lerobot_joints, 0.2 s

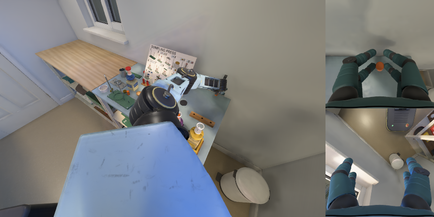R joints 0 110 30 117 -57 106 127, 343 -334 413, 0 0 -100, 0 100 0, 112, tips 19 -66 131, 19 66 131, -19 66 131, -19 -66 131. L joints 58 56 -78 48 -141 35 -23, 609 635 67, 52 52 -68, 70 -71 -1, 14, tips 18 15 131, 19 -15 131, -19 -17 132, -19 18 132. Torso joints 761. Base. Head 80 51. Camera 67 76 635, 11 62 -78, 98 -17 0
{"right_j1.pos": 0.1, "right_j2.pos": 110.0, "right_j3.pos": 30.5, "right_j4.pos": 116.7, "right_j5.pos": -57.4, "right_j6.pos": 105.7, "right_j7.pos": 126.8, "right_grip.pos": 100, "right_thumb_x.pos": 18.6, "right_thumb_y.pos": -65.9, "right_thumb_z.pos": 131.1, "right_index_x.pos": 18.6, "right_index_y.pos": 65.7, "right_index_z.pos": 131.2, "right_middle_x.pos": -18.6, "right_middle_y.pos": 65.7, "right_middle_z.pos": 131.2, "right_ring_x.pos": -18.6, "right_ring_y.pos": -65.8, "right_ring_z.pos": 131.2, "left_j1.pos": 57.6, "left_j2.pos": 56.2, "left_j3.pos": -78.3, "left_j4.pos": 48.1, "left_j5.pos": -140.7, "left_j6.pos": 35.0, "left_j7.pos": -22.6, "left_grip.pos": 13, "left_thumb_x.pos": 18.4, "left_thumb_y.pos": 15.2, "left_thumb_z.pos": 131.0, "left_index_x.pos": 18.6, "left_index_y.pos": -15.2, "left_index_z.pos": 131.1, "left_middle_x.pos": -18.6, "left_middle_y.pos": -16.8, "left_middle_z.pos": 131.8, "left_ring_x.pos": -18.6, "left_ring_y.pos": 17.6, "left_ring_z.pos": 131.9, "t1.pos": 760.7, "forward.pos": 0.0, "left.pos": 0.0, "turn_left.pos": 0.0, "pan.pos": 79.9, "tilt.pos": 51.0}

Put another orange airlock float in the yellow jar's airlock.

{"right_j1.pos": 0.1, "right_j2.pos": 109.9, "right_j3.pos": 30.5, "right_j4.pos": 116.7, "right_j5.pos": -57.5, "right_j6.pos": 105.8, "right_j7.pos": 126.8, "right_grip.pos": 100, "right_thumb_x.pos": 18.6, "right_thumb_y.pos": -65.8, "right_thumb_z.pos": 131.2, "right_index_x.pos": 18.6, "right_index_y.pos": 65.7, "right_index_z.pos": 131.2, "right_middle_x.pos": -18.6, "right_middle_y.pos": 65.7, "right_middle_z.pos": 131.2, "right_ring_x.pos": -18.6, "right_ring_y.pos": -65.7, "right_ring_z.pos": 131.2, "left_j1.pos": 60.7, "left_j2.pos": 62.7, "left_j3.pos": -77.5, "left_j4.pos": 63.0, "left_j5.pos": -130.8, "left_j6.pos": 44.1, "left_j7.pos": -32.4, "left_grip.pos": 13, "left_thumb_x.pos": 18.4, "left_thumb_y.pos": 15.1, "left_thumb_z.pos": 130.8, "left_index_x.pos": 18.6, "left_index_y.pos": -15.1, "left_index_z.pos": 131.1, "left_middle_x.pos": -18.6, "left_middle_y.pos": -13.2, "left_middle_z.pos": 130.9, "left_ring_x.pos": -18.6, "left_ring_y.pos": 15.1, "left_ring_z.pos": 131.4, "t1.pos": 760.7, "forward.pos": 0.0, "left.pos": 0.0, "turn_left.pos": 0.0, "pan.pos": 79.9, "tilt.pos": 51.0}
